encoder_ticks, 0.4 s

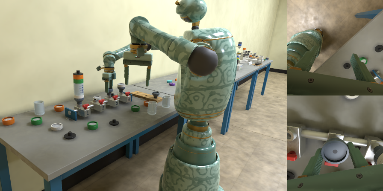R joints 97 17 -109 65 -107 85 -150, 590 -122 116, 0 0 -100, -12 -99 0, 55. L joints 98 92 -69 131 -125 133 83, 319 397 317, 0 0 -100, 100 3 0, 74. Torso joints 295. Base. Camera 180 1270 542, 12 -95 -30, -99 -14 5
3152,2236,805,2784,827,3011,336,55,3164,3099,1266,3538,622,3563,2991,74,295,0,0,2048

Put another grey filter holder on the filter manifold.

3145,2238,817,2781,814,3019,528,49,3164,3098,1266,3538,622,3564,2991,74,295,0,0,2048
